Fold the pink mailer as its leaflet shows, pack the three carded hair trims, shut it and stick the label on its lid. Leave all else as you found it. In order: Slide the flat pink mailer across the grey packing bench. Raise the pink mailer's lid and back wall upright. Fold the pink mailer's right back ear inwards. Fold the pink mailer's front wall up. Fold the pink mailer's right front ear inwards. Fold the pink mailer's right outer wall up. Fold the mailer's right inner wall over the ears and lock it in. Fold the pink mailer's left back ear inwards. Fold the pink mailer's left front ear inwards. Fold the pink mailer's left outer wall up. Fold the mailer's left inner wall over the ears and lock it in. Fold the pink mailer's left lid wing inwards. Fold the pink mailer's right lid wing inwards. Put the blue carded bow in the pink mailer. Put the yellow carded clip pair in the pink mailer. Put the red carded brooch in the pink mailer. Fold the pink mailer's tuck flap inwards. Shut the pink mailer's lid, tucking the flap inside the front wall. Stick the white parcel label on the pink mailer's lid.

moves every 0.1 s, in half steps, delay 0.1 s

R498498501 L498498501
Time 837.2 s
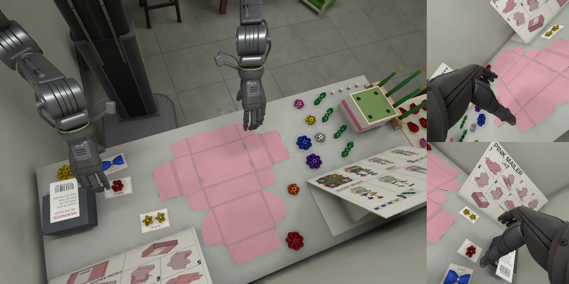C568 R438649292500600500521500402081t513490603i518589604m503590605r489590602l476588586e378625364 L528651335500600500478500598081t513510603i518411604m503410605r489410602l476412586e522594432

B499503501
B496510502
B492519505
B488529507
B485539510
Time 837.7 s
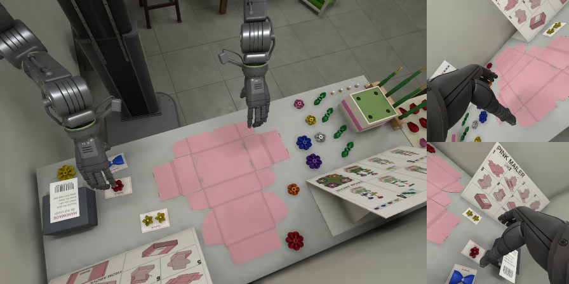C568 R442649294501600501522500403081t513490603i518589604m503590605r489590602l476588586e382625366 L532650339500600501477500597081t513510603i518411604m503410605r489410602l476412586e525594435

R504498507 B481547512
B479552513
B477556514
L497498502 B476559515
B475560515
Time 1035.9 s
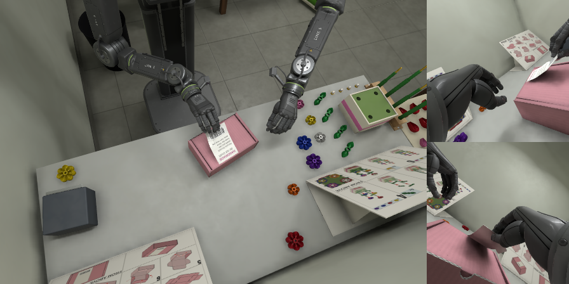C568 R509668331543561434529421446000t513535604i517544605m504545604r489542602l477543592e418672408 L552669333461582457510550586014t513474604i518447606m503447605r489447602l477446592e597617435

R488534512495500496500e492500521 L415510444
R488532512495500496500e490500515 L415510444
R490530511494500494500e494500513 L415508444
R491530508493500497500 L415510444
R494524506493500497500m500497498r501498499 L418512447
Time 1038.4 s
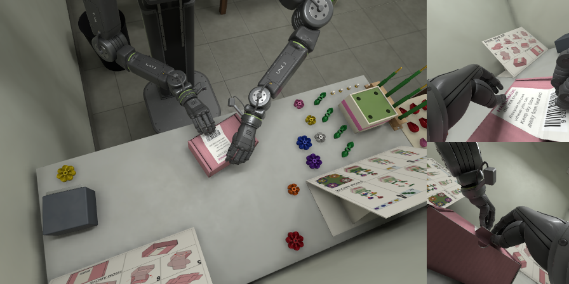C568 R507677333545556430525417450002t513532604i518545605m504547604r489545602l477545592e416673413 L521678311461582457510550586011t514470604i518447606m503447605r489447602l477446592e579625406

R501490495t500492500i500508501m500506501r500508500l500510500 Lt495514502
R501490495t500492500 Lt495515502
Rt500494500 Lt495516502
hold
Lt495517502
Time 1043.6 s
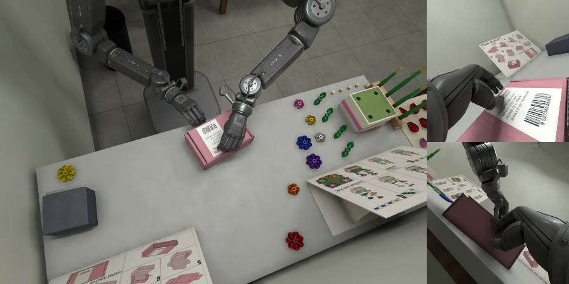C568 R498689346555561443543421456015t512525605i518553606m504552605r489553602l477555592e399669416 L514678322462582457510550586011t509471603i518447606m503447605r489447602l477446592e581625409

Rm499503502 L467512550t504519504
Rr500502500 L465512550t504520504
Rm500504502 L465510550501498502500t503520503
Rm500504501 L468506547
L480486536
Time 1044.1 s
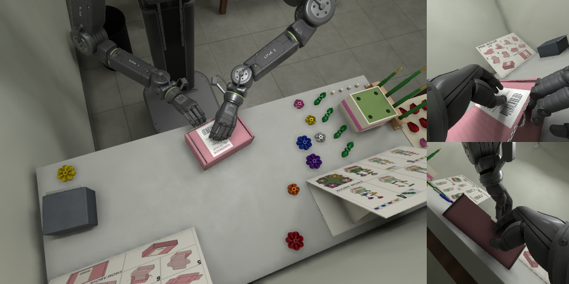C568 R498689346555561443543421456015t512525605i518553606m503552605r489554602l477555592e399668416 L507679331462581457509550586013t514473605i518447606m503447605r489447602l477446592e582626411

R499500498t500498500i500502500m500506501r500502500l500502500 L497464525t500520501i500498500m500497500r500497500l500497500e516474504
R485494507t500493500i500508500m500512500r500508500l500508500 L535456528t500523499i500492500m500492500r500492500l500491500e537460527
R467484515t500487500i500513500m500515499r500511500l500511500 L571458539t499514498i500487500m500487500r500488500l500488500e555454556
R441472503t500485500i500516500m500514499r500514500l500513500 L598468553t498504499i500484500m500485501r500484500l500485500
R424466478m500508500r500510500 L609474560500502500500t498497499m500489500l500489500
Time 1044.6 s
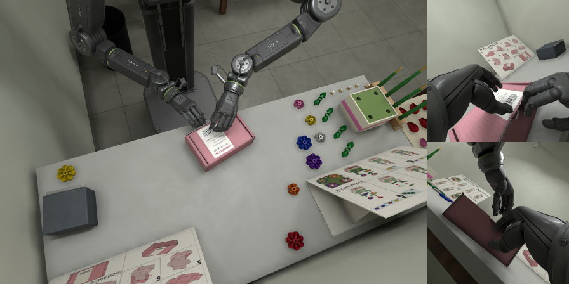C568 R497688347555562444543421455029t512520605i518559606m503563606r489561602l477562592e397668416 L510673338462582457508550586043t515496605i518441606m503441605r489441602l477438592e587622416

R412462451m500503500l500506500e427458469 L615480562t499495500
R408462437l500503499e429454464 L615484559
R407462432e433452463 L615484559
R406462430e440454471 L615484559
R407462432l500501500e446452472 L615482559
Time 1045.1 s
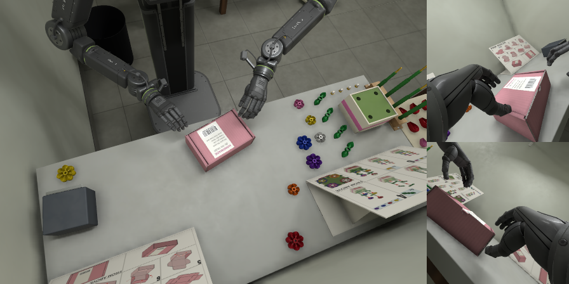C568 R479681338555562444543421456050t512509605i518571606m503571605r489571602l477572592e382660412 L533669350461581457509550586051t513493605i518429606m503430605r489429602l477427592e599615440

R413464434e448450468 L609484556
R439474453e463460473 L579490541
Re479478485
R489496493
L501500502
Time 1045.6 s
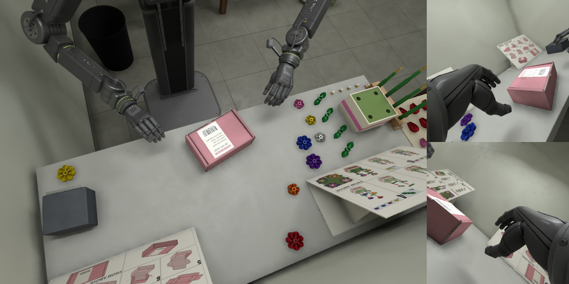C568 R464674326555562444543421456050t512508605i518571606m503571605r489571602l477573592e373650406 L553666360461582457509550586051t513493605i518429606m503430605r489429602l477427592e601612460

hold
hold
L474502469t500494500i500505500m500505500r500505500l500505500
L450506437t500488500i500511500m500511500r500511500l500510500
L429510410t500488500i500511500m500512500r500512500l500511500
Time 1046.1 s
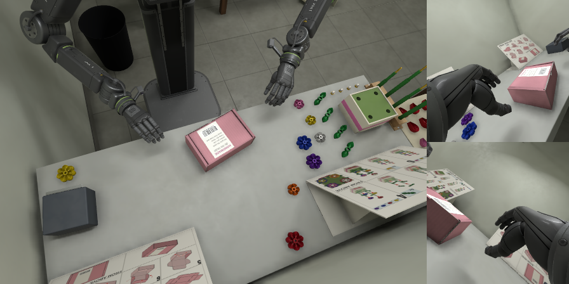C568 R464674326555562443543421456050t512508605i518571606m503571605r489571602l477573592e373650406 L551666358461581457509550586046t513490605i518431606m503432605r489431602l477430592e601613455

L425512403t500489500i500512500m500512500r500512500l500510500
L422512402t500490500i500506500m500505500r500506500l500509500e475506366
L423510404t499497500i500506500m500505500r500506500l500504500
L423510404t499496500i500504500m500503500l500504500
L424510406500502500500t500496499i500505499
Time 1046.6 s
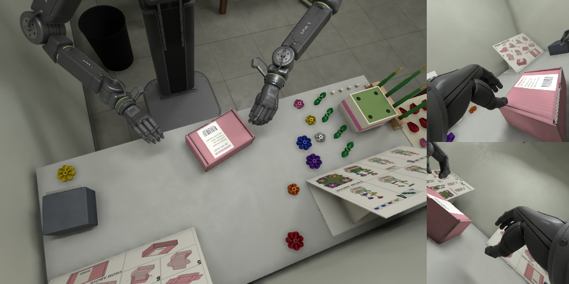C568 R464675326555562443543421456050t512508605i518571606m503571605r489571602l477573592e373650406 L536669337461582457509550586019t513476605i518445606m503445605r489445603l477443592e596615428

L430516412t501487496i500508498m500504499
L440522424t500499500i500500499m500501500
L463532450i500498500
L482540474i500496501
L496534493
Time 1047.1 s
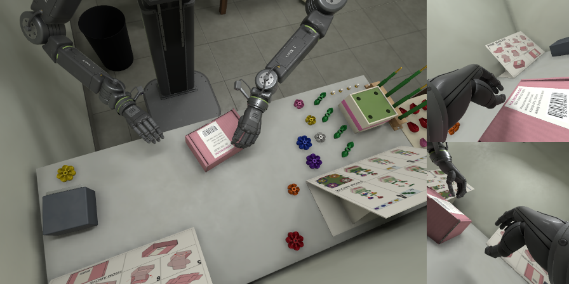C568 R464675326555562443543421455050t512508605i518571606m503571605r489571602l477573592e372650406 L524674321460582458510549586012t513473604i518448605m503448605r489447602l477445592e586620413

L500524500
L501514502
L501510502e495506496
L501512502
L500512500
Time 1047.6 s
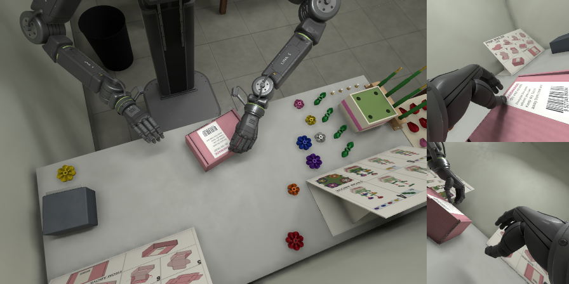C568 R464675326555562443543421456050t512508605i518571606m503571605r489571602l477573592e372650406 L524678320460582458510550586013t513473604i518447605m503448605r489447602l477445592e585624413

hold
Lt499505501
Lt498507501
L498502501t497508502
L498486501t497509502
L501470506t497514502i500497500m500496500r500497500l500497500
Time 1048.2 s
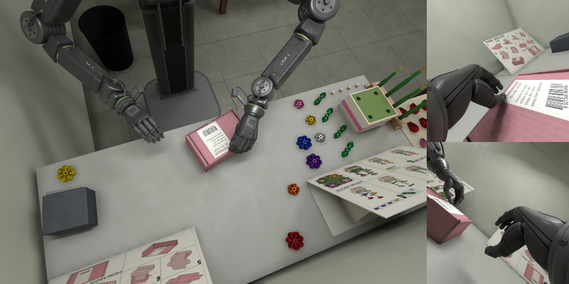C568 R464675326555562443543421456050t512508605i518571606m503571605r489571602l477573592e373651406 L524679320461582458510550586009t514469603i518447605m503448605r489447602l477445592e584624413

L518458526t497520501i500491500m500491500r500491500l500492500
L536456551t499519500i500486500m500486500r500490500l500486500
L556464576t501512499i500485500m500485500r500487500l500487500
L567472591t501505500r500489500
L574478598t501501500l500495499e551478607
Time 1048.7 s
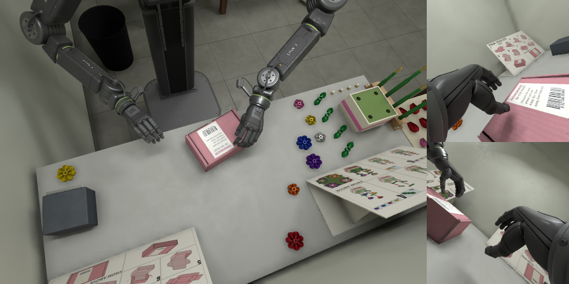C568 R464675326555562443543421456050t512508605i518571606m503571605r489571602l477573592e372651406 L528672326461582458510550586044t511491605i518435605m503435605r489437603l477433592e590618419

L576482602e544478616
L574482603500500500500
L574482603
L573482601
L570484596
